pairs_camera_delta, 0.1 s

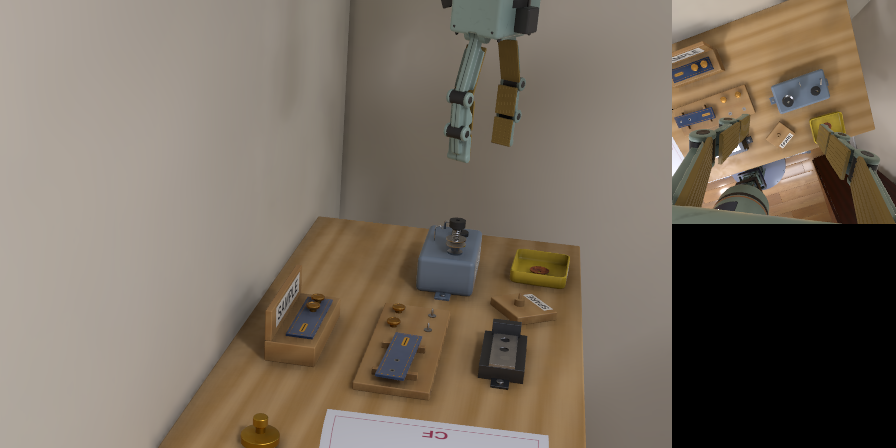R 219 -126 1561, -5 93 35, 62 -25 74, 113. Camera 1507, 5 -94 -34

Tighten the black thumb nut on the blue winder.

position x=+4 y=-12 z=-9 rotation rx=-0.9 ry=+0.2 rz=-0.6 grip=+33
